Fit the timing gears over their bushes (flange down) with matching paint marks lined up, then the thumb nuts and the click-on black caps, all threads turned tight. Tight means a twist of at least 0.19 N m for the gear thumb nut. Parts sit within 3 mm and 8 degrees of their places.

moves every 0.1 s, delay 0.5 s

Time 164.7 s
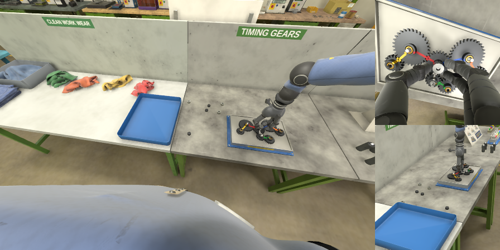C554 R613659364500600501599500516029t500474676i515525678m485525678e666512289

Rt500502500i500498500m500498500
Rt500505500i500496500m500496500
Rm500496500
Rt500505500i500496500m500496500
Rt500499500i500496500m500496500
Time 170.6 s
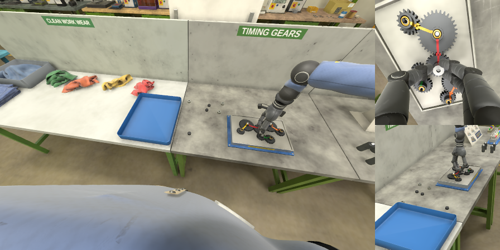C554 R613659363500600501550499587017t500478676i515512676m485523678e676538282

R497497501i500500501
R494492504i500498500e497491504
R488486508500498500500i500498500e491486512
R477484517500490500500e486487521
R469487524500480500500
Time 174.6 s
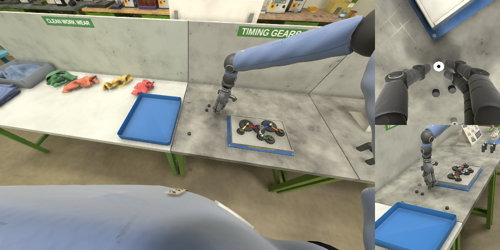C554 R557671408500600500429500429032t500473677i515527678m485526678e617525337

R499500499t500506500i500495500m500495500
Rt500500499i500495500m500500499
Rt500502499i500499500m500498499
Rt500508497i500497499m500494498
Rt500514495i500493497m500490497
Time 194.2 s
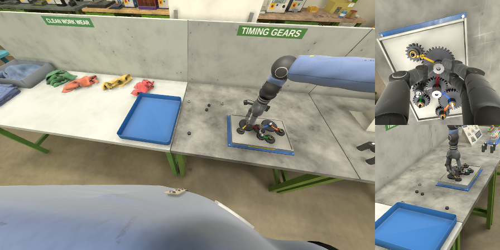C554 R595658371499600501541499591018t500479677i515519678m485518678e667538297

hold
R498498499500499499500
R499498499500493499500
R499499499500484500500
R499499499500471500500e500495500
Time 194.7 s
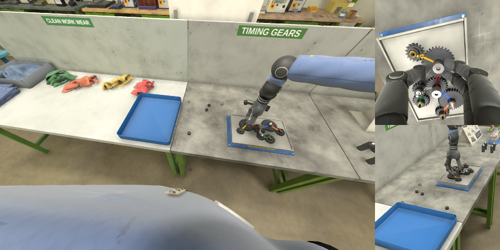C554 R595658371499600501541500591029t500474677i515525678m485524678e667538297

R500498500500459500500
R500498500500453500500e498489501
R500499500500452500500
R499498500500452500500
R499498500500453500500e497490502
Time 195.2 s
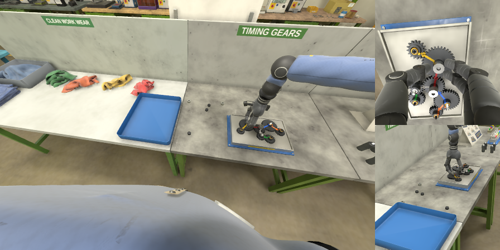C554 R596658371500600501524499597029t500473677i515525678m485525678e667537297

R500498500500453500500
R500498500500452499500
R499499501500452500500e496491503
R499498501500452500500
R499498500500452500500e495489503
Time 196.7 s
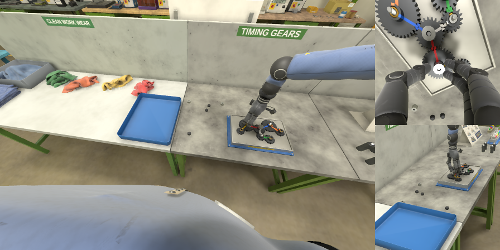C554 R596659372500600500439500421029t500473677i515525678m485525678e660519301

R498499498500453500500e492489504
R498498499500453500500
R498498499500452500500
R498499498500453500500e491488504
R499498498500452500500
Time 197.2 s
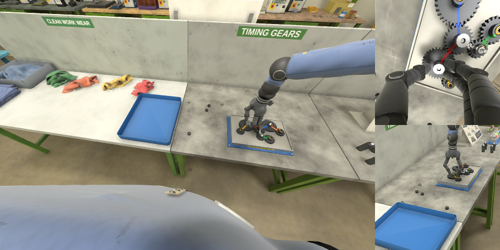C554 R595659372500600501526501404029t500473677i515525678m485525678e655512303

R499498498500452500500
R499498498500452500500e490487504
R499498498500452500500
R499499498500453500500
R499499499500459500500e506507498
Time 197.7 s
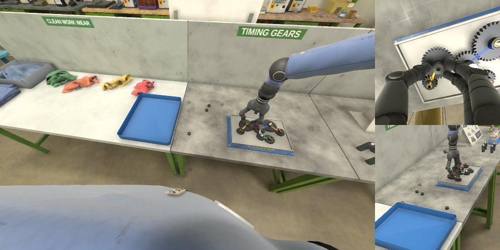C554 R595659372500600501592501461029t500473677i515525678m485525678e650504305

R499498499500469500500e518521493
R500499499500483500500
hold
hold
hold
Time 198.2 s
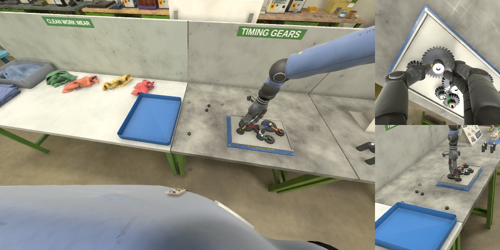C554 R595659371500600501587500549029t500473677i515525678m485525678e644497308

R499499499
hold
R500499499
R500499499
hold
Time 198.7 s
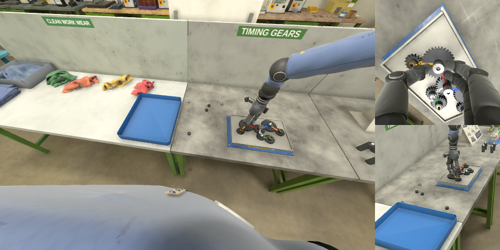C554 R595658371500600501574500567029t500473677i515525678m485525678e648501306

hold
Rt500502500i500499500m500499500
Rt500506500i500495500m500495500e505507499
Re509512497
Rt500506500i500495500m500495500
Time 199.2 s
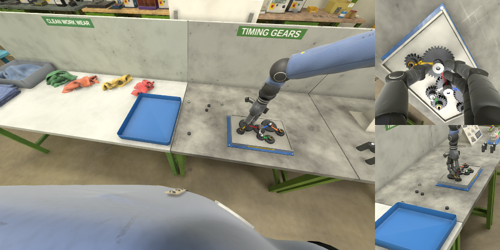C554 R595659371500600501575500567029t500473677i515525678m485525678e648501306

Rt500501500i500495500m500495500
Ri500499500m500495500
Rt500500499i500500499m500495500
Rm500495500
Rt500510497i500492498m500495498
Rt500521492i500484495m500488495
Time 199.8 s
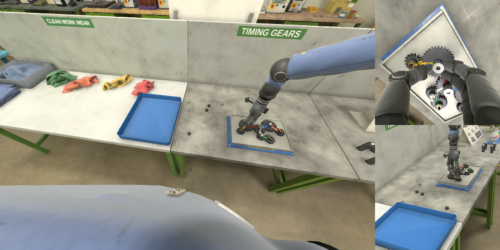C554 R595659371499600501575500566020t500478677i515521678m485520678e650504305

Rt500525489i500481493m500485492
R498499500500508500500t500523490m500485493e510515497
R498499500500521500500t500523490i500481493m500484493e519529493
R499499500500533500500t500524489i500480493m500482493e520533492
R499499501500542500500t500527487i500478491m500480491
R499498501500547500500t500531485i500475490m500478490
R499498501500548499500t500531484
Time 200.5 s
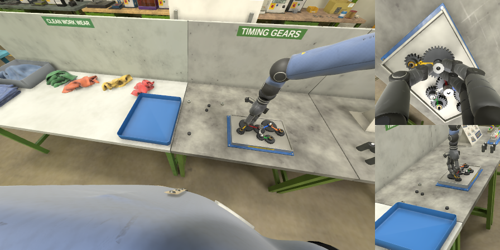C554 R595659371500600501576500565015t500480676i515519678m485515678e650504305

R499499502500549499500
R500498502500549500500e507515497
R501498502501548500500
R501499501501548500500e505512497
R502498501500549500500
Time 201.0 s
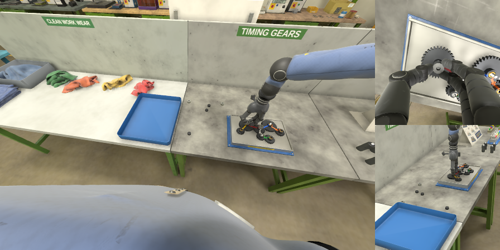C554 R595659371499600501600501500014t500480676i515518678m485515677e658516302

R502498501500548500500
R502498501500548499500
R503498500500548499500e502506499
R503498500500546500500e502502498
R503498499500544500500
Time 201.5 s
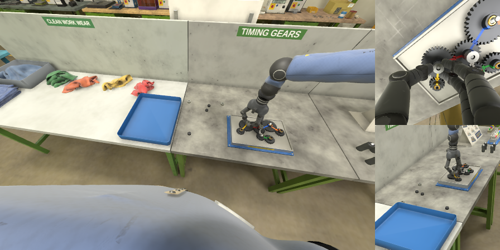C554 R595659372499600501561501420014t500480676i515518678m485515677e662524300

R503498499500544499500e504509497
R503498498500546499500
R503498498500548499500
R503499497500548499500e505511496
R502499497500548499500
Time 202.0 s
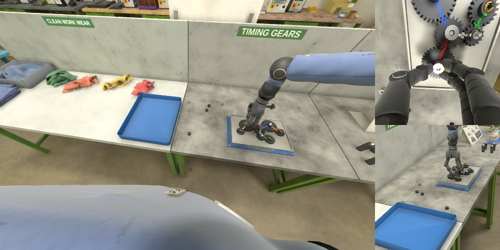C554 R596659372499600501476501403014t500480676i515518678m485515677e664528299

R502499497500548499500
R501499496500548500500e504511496
R501499496500548500500e504510496
R500500496500549499500e504512497
R500500496500548499500e501512499
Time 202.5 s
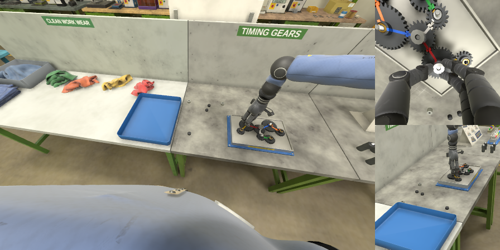C554 R596659372500600501410500457014t500481676i515519678m485515678e665533298

R499500496500548499500e501511499
R499500497500548500500e503512497
R499500497499548500500
R498500497499548499500t500529486i500475489m500477489
R498500498500549499500e500510500
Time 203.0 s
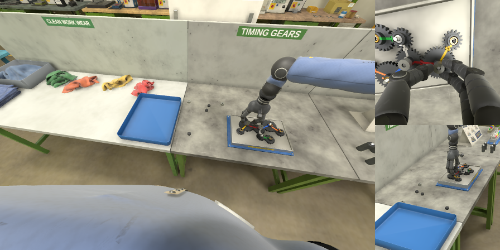C554 R596659372499600501411499545014t500481676i515519678m485515678e667539296

R497500498500549500500
R498500499500544500500e500502500
R500500499499532500500i500478491m500473488e496487504
R500500499499520500500e495482505
R501500498500510499500i500481491m500472487
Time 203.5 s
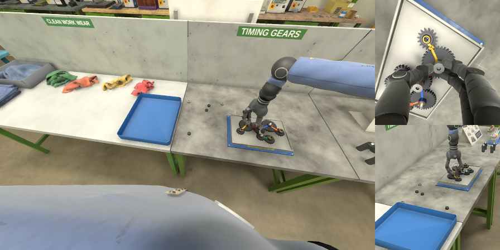C554 R596659371500600501481499598014t500481676i515519678m485515677e668545295

R502500498
Rt500530485i500484492m500471487
hold
Rt500517493i500491496m500483494
Rt500502500i500499500m500498500e501495499
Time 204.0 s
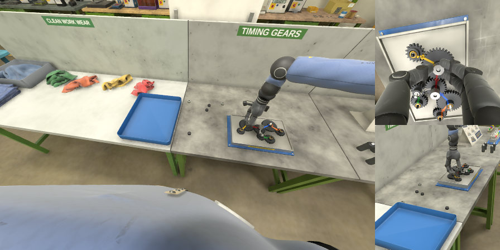C554 R595659371500600501538499593013t500480676i515513677m485519678e667541297

Rt500499500i500501500m500501500
Rt500498500i500502500m500502500
Rt500497499i500504499m500503499
R503499498t500493499i500511500m500506499
Rt500493500i500511500m500505500
Rt500496500i500510500
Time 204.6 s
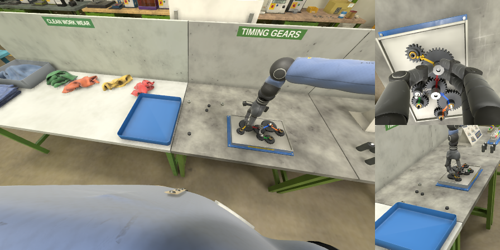C554 R595660371500600501538499592016t500479677i515514678m485520678e667540297

R498498499i500504500
Rt500501500i500500501
R498494500e498492501
R498485502e497482501
R495479509500496500500i500499500e494482505
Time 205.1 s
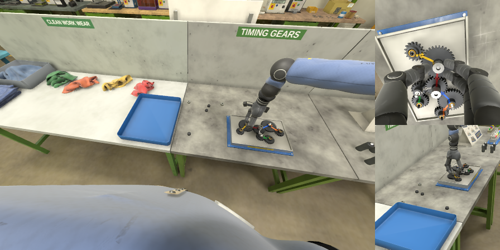C554 R596660371500600501539499592032t500472676i515525677m485526678e667540297

R489477521500488500500e486484515
R485484528499478500500e481489522
R485493529500469500500e479492523
R487501527500465500500
R488503525501464500500
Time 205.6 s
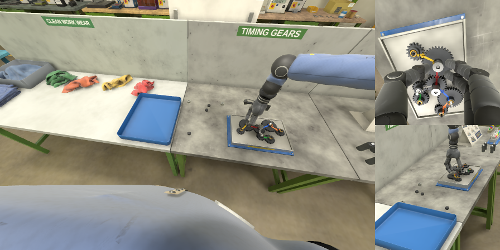C554 R595655372500600501539499592032t500472676i515527678m485527678e666535297

R487503524501463500500e481495519
R487503524501463500500e479495520
R487503525501463500500e478496520
R487504525500462500500e477496520
R487503525500462500500e479503519
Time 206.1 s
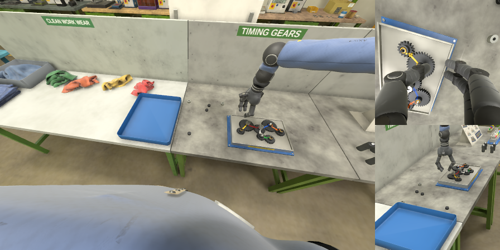C554 R589651387499600500488500599032t500472676i515527678m485527678e656528308

R488503525501463500500e479504518
R488504524501464500500e477501518
R487503524501463500500e473496519
R487503524501463500500e471494519
R487503525501463499500
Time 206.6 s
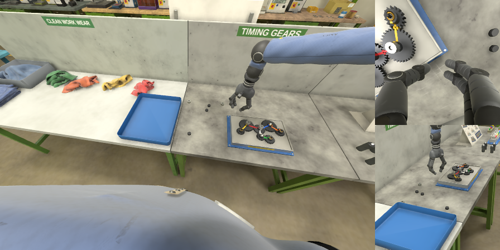C554 R582654401499600500425499567032t500472676i515527678m485527678e644525319

R488504525501463499500
R488505524501463500500
R488508524501464500500
R488514525501467499500e472518518
R489519521501474499500e480529515
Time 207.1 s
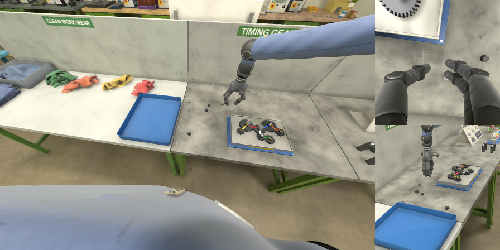C554 R576657414499600500400499502032t500472676i515527678m485527678e630523329

R492522512501486500500
R496517505501495500500
R499508500
R499502499
hold
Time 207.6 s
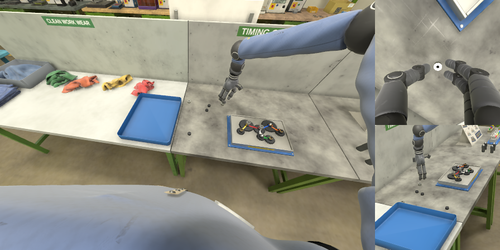C554 R569663428500600500420500440032t500472676i515527678m485527678e614524338

R499500499
hold
hold
hold
R498502499
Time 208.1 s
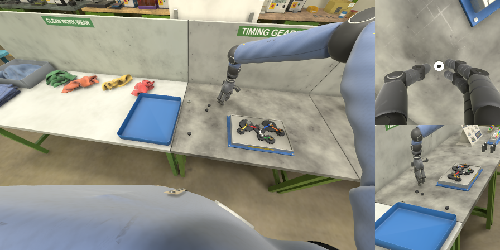C554 R568670430500600501425500433032t500472676i515527678m485527678e610531341

R498506499
R499508499
R499506500t500503501i500495500m500496500
R499504500t500504501m500495500
R499502499t500505500i500495500m500495500
Rt500506500i500495500m500495500
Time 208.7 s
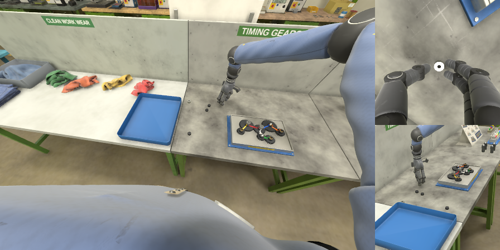C554 R568670430500600501425500433032t500472676i515527678m485527678e611532341

R499499499t500506500i500495500m500495500
Rt500502500i500495500m500495500
Rt500502499i500499499m500499499
Rt500507497i500496498m500495498
R499500500t500513495i500492497m500491497
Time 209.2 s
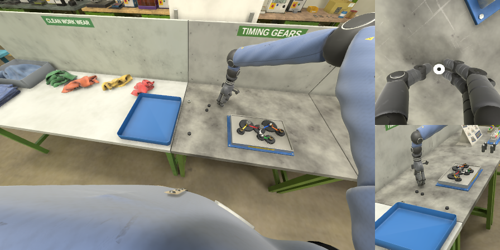C554 R568674430500600501425500434024t500476677i515522678m485523678e610535341

Rt500516494i500489496m500488496
Ri500489496
hold
R499498499m500488496
R500496498
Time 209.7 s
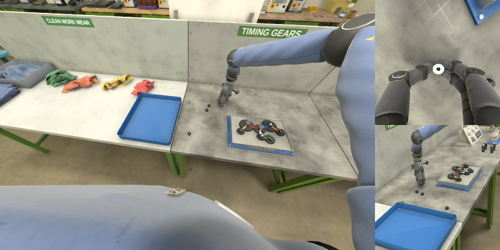C554 R568674430500600501425500434018t500479677i515519678m485520678e610535342

R506494492500497500500
R514491485500493500500
R522488477500483500500e529494485
R526486473500471500500e532490482
R527487473500465500500e531491481
R524488475500463500500e527491482
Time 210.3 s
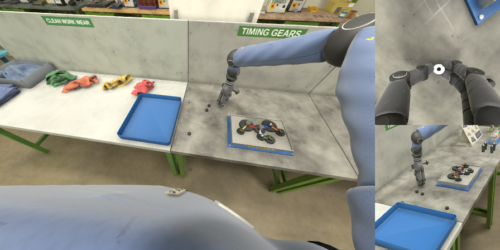C554 R568674430500600501425500433016t500481676i515518678m485520678e610535341

R523489475499463500500e526494482
R524487476499462500500e524492482
R524488476499462500500e526497480
R524488476500462500500e525497480
R524489475500462500500e525498479
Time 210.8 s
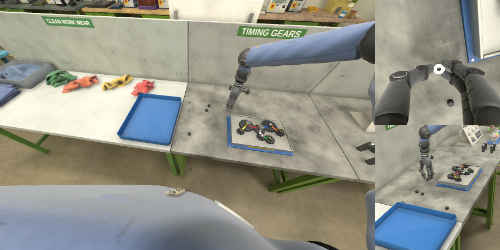C554 R580668419500600502458501409016t500481676i515518678m485520678e626528332

R523487476499463499500e523496479
R523488476499463499500e521495479
R523488476499462500500e522498478
R523488476499462500500e521495477
R523488476500462500500e522498475
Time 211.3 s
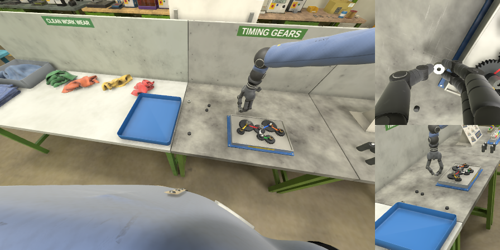C554 R595663406499600501529501404016t500481676i515518678m485520678e642523320

R523488476500462499500e521498475
R524488476499463499500e516491477
R524487476499463499500e512483478
R524489475499463499500
R526491473499467500500
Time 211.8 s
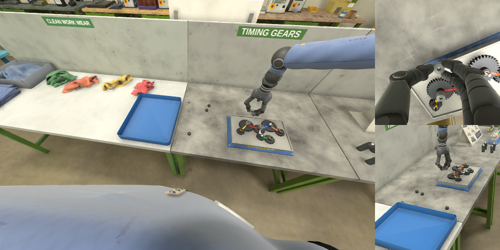C554 R608657393500600501585501447016t500481676i515518678m485520678e655519307

R528495471499473500500
R521503478499483500500
R510510488
R503510496500499499500
R500504499500500499500
